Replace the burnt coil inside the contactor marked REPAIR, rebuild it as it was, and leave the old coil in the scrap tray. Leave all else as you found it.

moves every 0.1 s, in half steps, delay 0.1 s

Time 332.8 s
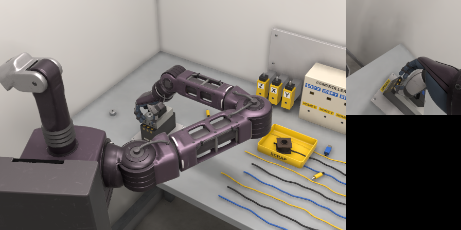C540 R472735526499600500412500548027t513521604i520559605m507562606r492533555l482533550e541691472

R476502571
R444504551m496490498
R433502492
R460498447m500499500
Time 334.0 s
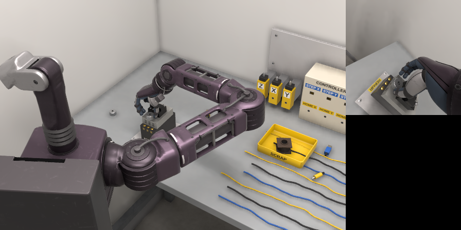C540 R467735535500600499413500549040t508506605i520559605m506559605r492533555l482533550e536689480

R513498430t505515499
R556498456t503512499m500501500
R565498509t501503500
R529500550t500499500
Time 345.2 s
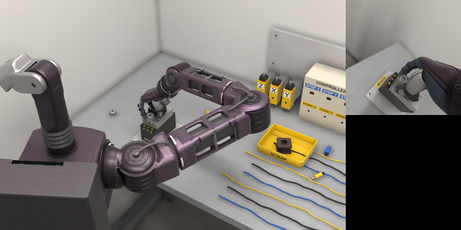C540 R470736534500600500412500548028t513519604i520559605m506561606r492533555l482533550e537686478

R438500469m499497499e487482517
R485498435t501511500m500500499
R538496434t505517499m500501500
R567500480t501506500
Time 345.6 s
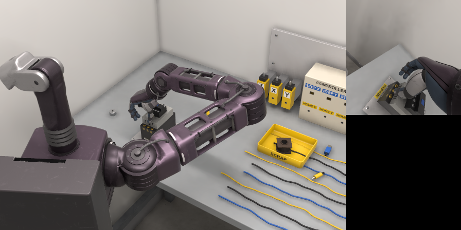C540 R468736526500600500413500549027t512519605i520559605m505559605r492533555l482533550e539685474

R556500533t500501500
R512500549499510498500
R481502548502518499500m497497500
R480504537502488499500t500499500m495493499
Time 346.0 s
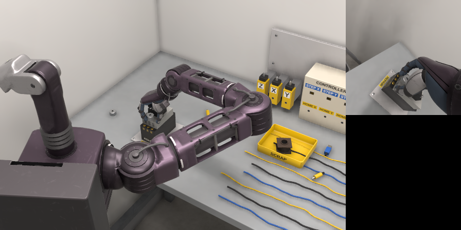C540 R472735529500600500414500551030t513520605i520559605m509566607r492533555l482533550e540687473

R488504511500448500500m497493498e481504532
R494496497500446500500m499498499
Rm500501500
hold
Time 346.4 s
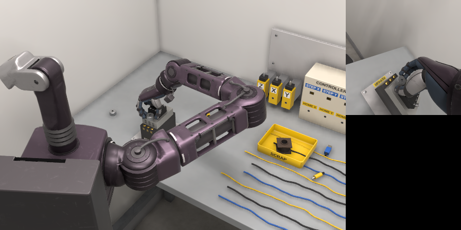C540 R471735533500600500404500528026t512520605i520559605m505558605r492533555l482533550e537687479

hold
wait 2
Rt500505500i500495500m500495500
hold
Rt500505500i500495500m500495500
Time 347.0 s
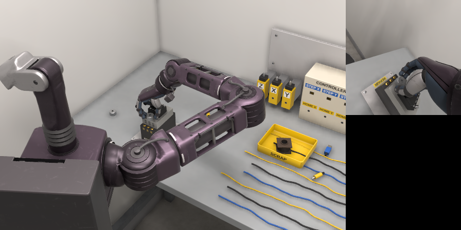C540 R471736533500600500404500528023t513521605i520557605m505557605r492533555l482533550e537687479

Rt500499500i500495500m500495500
Rt500499500i500495500m500500499
Rt500502499i500499499m500499499
Rt501514497i499496499m500495498r500501499l500500499
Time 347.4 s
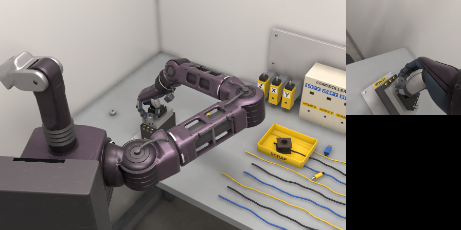C540 R470735533500600500404500528020t512521605i521552606m505555605r492533555l482533550e537687479

Rt502523493i498492497m499490497r500500498l500500498
Rt502520494r500500497l501500498
R497500499500512500500t502521493i498490496m500490496l501500498
R497500499500524500500r500500498l501500498
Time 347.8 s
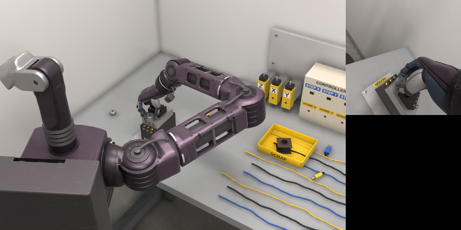C540 R471736533500600500404500529016t513524604i520553605m504554605r492533553l483533548e537687479

R498500501502534499500r500500498l500500498
R498500501502536499500r500500498l500500498
R498500501500536500500
R498500501500536500500t506524491i498490497m499488495r499500498l500500498
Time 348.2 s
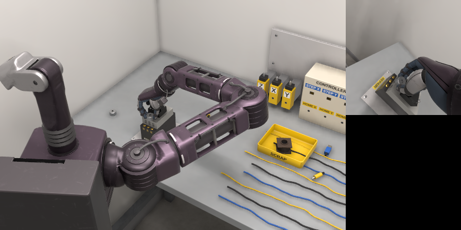C540 R471736532500600500414500551016t509525604i520551605m506554605r492533550l483533546e538685476

R498498501500536500500t507526489i498489496m499486494e502488492
R499498503500534500500t509529487i498488495m498485493r500501498l500501498
R499498503500524500500
Rt511528488r500501499
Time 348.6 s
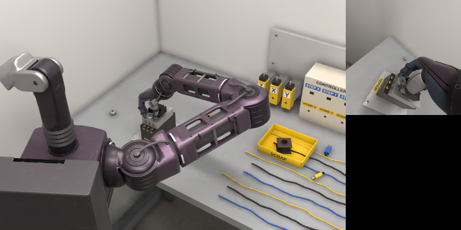C540 R471736532500600500427500569014t508526604i521551605m505554605r492534548l482534544e539684475

Rr499501499l500501499
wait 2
Rt506516495i498493498m501491497
Rt500502500i500499500m500499500
R498496501t500498500i500502500m500502500
R498492501t500496500i500504500m499504500
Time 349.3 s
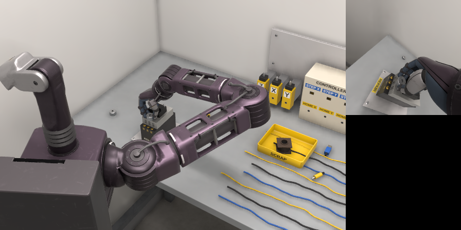C540 R471735533500600500428500569017t508523604i522552605m504555606r491535547l482535543e539683475

R498474501t502491500i500509500m500509500r500500502l500500501
R495454503t503485499i500516500m500516499r500500503l500499503
R477438520500496500500t503489500i499512500m501516499r500499503e482464517
R454432540500494500500t502495500i498507500m501508499r500499505l501499504e460456544
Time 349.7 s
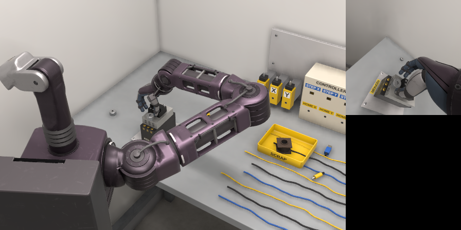C540 R470729533500600500428500570040t510513604i522564605m504567605r491535550l482534545e539682475

R431450561500492500500t502500500m501499500l500500503
R417478573502492499500t501501500m500495500r500500504
R413502578500492500500l500500501
R414512579500492500500l501500501
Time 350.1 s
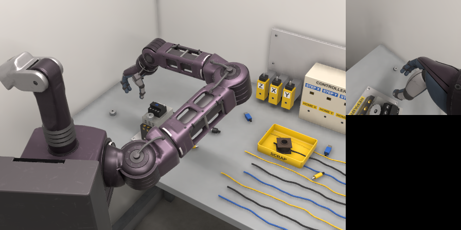C540 R457721546500600500424500565045t512511604i520568605m505569605r491534554l481534548e528675487

R417526576500492500500
R419542572503494501500
R429564564503494501500l500500501e421538555
R442580552503494501500e433546543
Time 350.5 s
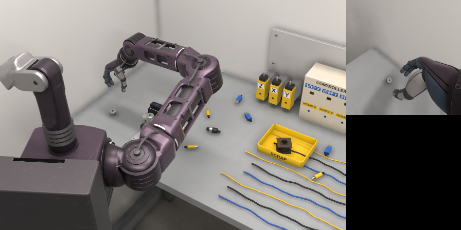C540 R440729563500600499421500561044t512511604i520568605m505568605r491534555l482533549e507680505

R462588534502492499500
R477588520502494499500l500499501
R491570508
R496548500503498501500
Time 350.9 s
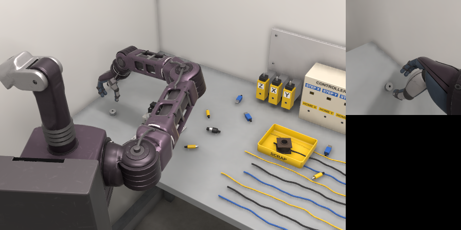C540 R434745568500600499418501558044t512511604i520568605m505568605r491534555l482533550e500690510

R499524498
hold
hold
hold
R498516497
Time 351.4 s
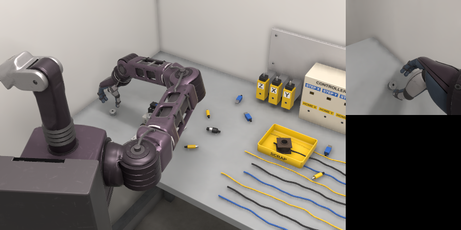C540 R434749569500600500418500557044t512511604i520568605m505568605r491534555l482532550e500693510

R500534496
R500542496
R500538496e495512503
R500530496e495508503
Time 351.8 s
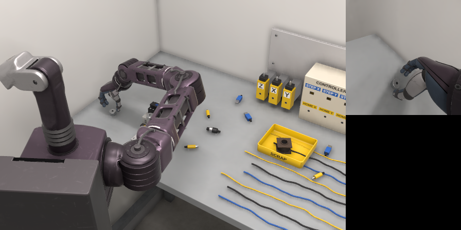C540 R435754568500600500418500557044t512511604i520568605m505568605r491534555l482532550e500696510

R500524496e497510502
Re500510500
hold
R499500498
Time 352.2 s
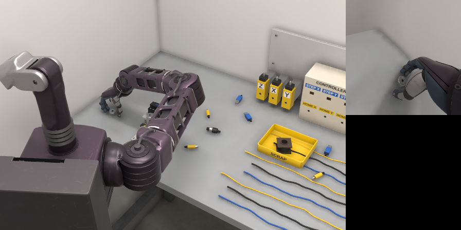C540 R435759568500600500418500557044t512511604i520568605m505568605r491534555l482532550e500697510

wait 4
R499500498
Rt501500500
hold
hold
Rt500512500i500488500m500489500
hold
Rt500511500i500488500m500489500
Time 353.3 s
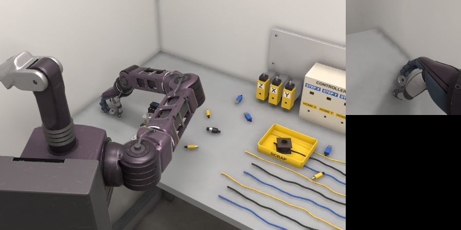C540 R435759568500600500418500557040t513513604i520566605m505566605r491534555l482532550e500698510

Rt500501500i500499500m500499500
Rt501506498i499497499m500497499r500500499l501500498
Rt501512497i499495498m500495498r500500497
Rt501513497i499493498m500494498
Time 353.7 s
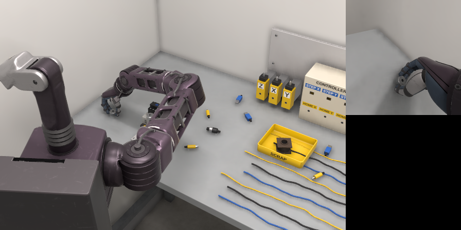C540 R435759568500600500418500557023t513521604i520556605m505557605r491534555l482532550e500698510

Rl501500498
Rm500495499r500500498l501500498
Rr500500498
Ri499494499m500494499r500500498l500500498
Rt501510497m500494498r500500498l500500498
hold
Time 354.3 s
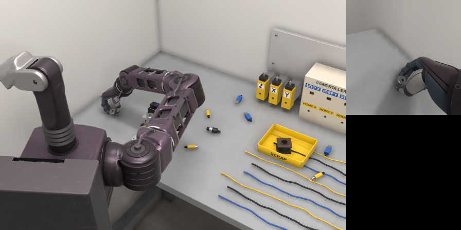C540 R435759568500600500418500557017t513525604i520554605m505555605r492534550l482533546e500698510

R499498498r500501498l500501498
R499486498
R499470498
R498440497
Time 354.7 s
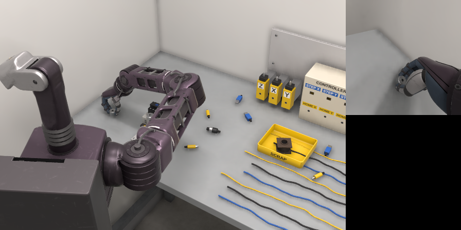C540 R435758568500600500418500557017t513525604i520554605m505554605r492534549l482533544e500697510

R500414496t500511497r500501499l500501499
R509396492499496498500
R524394489499494498500e527446482
R545404478500492500500e542450476
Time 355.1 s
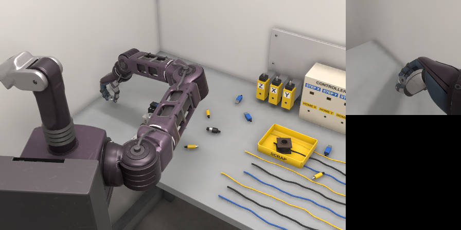C540 R437741567500600500417500556017t513525604i520554605m505555605r492535548l482534543e502690509

R565418469500492500500
R582438462500492500500
R593454458500492500500
R600472456498492501500
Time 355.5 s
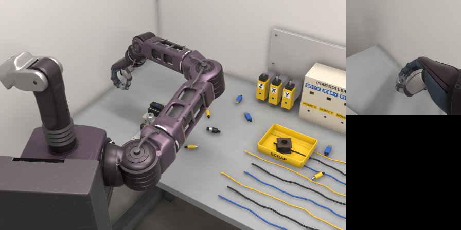C540 R453725560500600501414500551017t513525604i520554605m505555605r492535548l482535543e517682499

R601482455498492501500e573502439
R601494455499492498500
R599502455499492498500
R582522462499492498500
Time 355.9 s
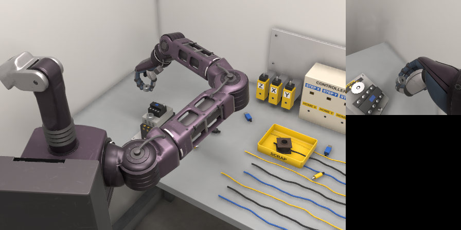C540 R471723552500600501412500547017t513525604i520554605m505555605r492535548l482535543e528682490

R560538472
R530540485500496500500
R509532495
R499518498
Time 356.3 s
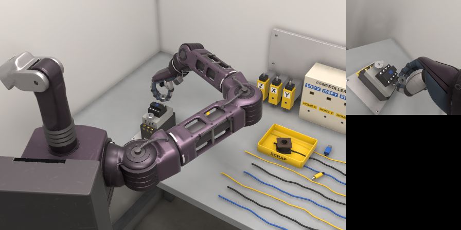C540 R481729547500600501410499544017t513525604i520554605m505555605r492535548l482535543e535687481

R497508499
hold
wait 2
R497500499
R498504501499500498500
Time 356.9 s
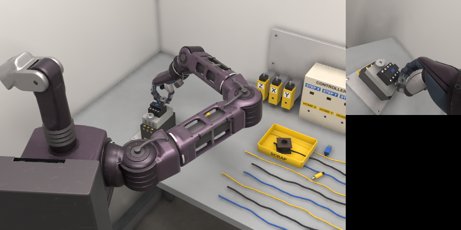C540 R481731547500600501410500544017t513525604i520554605m505555605r492535548l482535543e536689481

R500508500
R499510498
R499508498
R497508499
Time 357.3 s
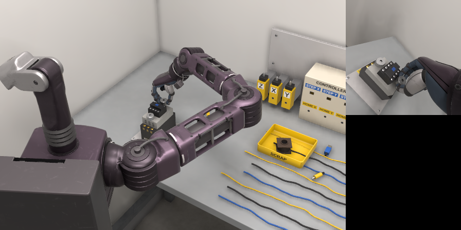C540 R481733547500600500410500544017t513525604i519554605m505555605r492535548l482535543e535689482

R497510499
R497510499
R498506497500508500500
R498504497500520500500e507492489
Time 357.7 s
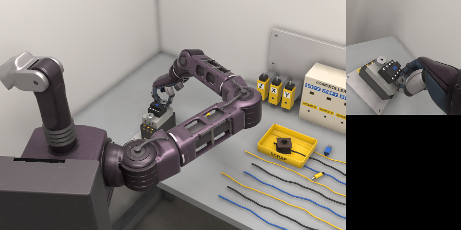C540 R481735547500600500411500545017t513525604i519554605m505554605r492535548l482535543e536690482

R496504498500530500500
R497502499500536500500
R499500498500536500500t501509498i500495499r500501499l500501500
R499500498500536500500t501510497
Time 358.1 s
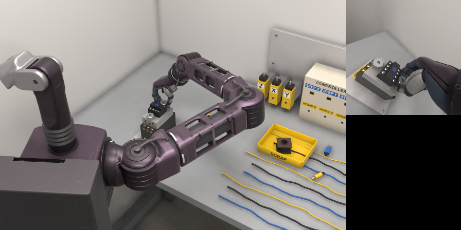C540 R481735547500600500421500562017t512525604i520554605m505555605r492535548l482535543e537688480

R497500499500528500500t502511497
R499500498500516500500
hold
hold
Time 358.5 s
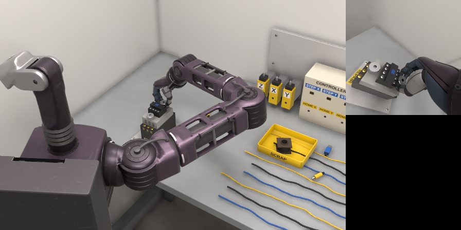C540 R481735547499600500432500573017t512525604i520554605m505555605r492536547l482535543e538687478

hold
Rt501505499i499497499m500497499
Rt499500500i500499500m500499500
R497500499499500498500t500498500i500502500m500502500
Rt500497500i500503500m500503500
Ri500503500
hold
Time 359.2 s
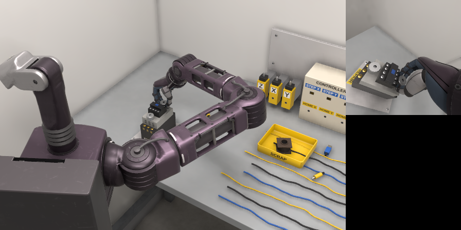C540 R481735547500600499432501573023t512522604i520557605m505558605r492536547l482535543e537687478

Rt500499500i500502500r500500501l500500501
Rt501498500r500498505l501498504
R499498498500488500500m500501500r500499504l500499503
R499498498500466500500l500498504
R506498490500466500500r500498503l500500502
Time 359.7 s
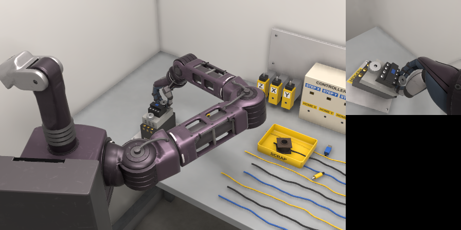C540 R481735547500600499428501570026t513520604i520559605m505559605r492535551l482534546e537687478

R516498475500490500500r500498503e514496476
R532498484500510500500l500500501
R547498517500512500500r500500502l500500501
R528500549i498494499m501491498r500501502l501499502
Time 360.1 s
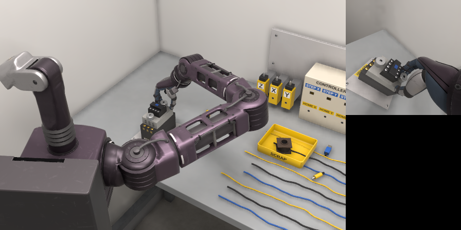C540 R484735545500600500423500564035t513520604i522567606m505567606r492533554l482534548e539687476

R477502564i496487499m501492499
R435502535t500500501i498490499m500498500
R430498483i500498500m500501501
R471496443i500501500e521490469
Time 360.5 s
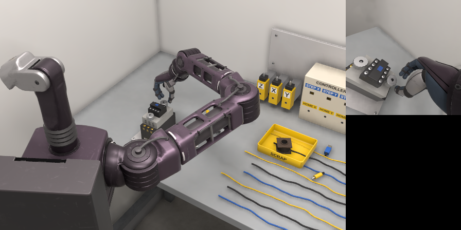C540 R480735554500600499425501566025t512519604i519557605m506558605r492534556l482533550e534688484

R525498428m500501500e539496443
R555498455t513502501i500502500
R563498510
R533502553t501501500m499491498
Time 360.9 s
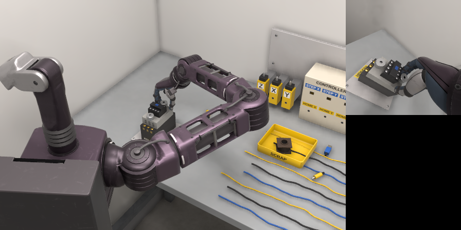C540 R484735545500600500424500565036t513519605i521566606m506569607r492534556l482533550e539687476

R481502567t499500500i498488499m499490498
R438500536i499491499m500498500
R430498483i500498500e487484514
R471498443i500501500
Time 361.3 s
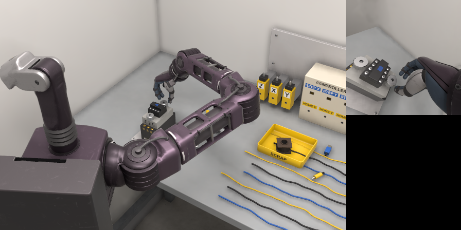C540 R479735553500600500425501566027t508518605i520558605m505558605r492534556l482533550e534686484

R525498428m500501500
R555496455t514502501
R563496510
R532502551t502501500m500491498
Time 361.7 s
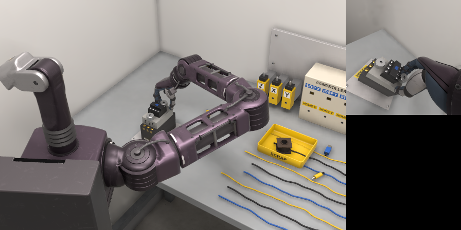C540 R485734546500600500424500565036t514519605i522569606m505566607r492534556l482533550e539687476

R481504567t499500500i497488499m500491498
R439502538i498490499m500498500e461486552
R432498482i500498500
R471496443i500501500m500501500
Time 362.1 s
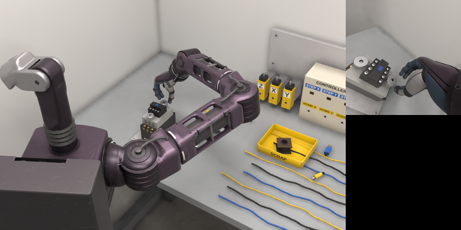C540 R480735554500600499425500566026t512519605i519557605m505558605r492534556l482533550e534687484

R526498429
R555498455t514502501
R563498510
R532502551t501501500m500491498
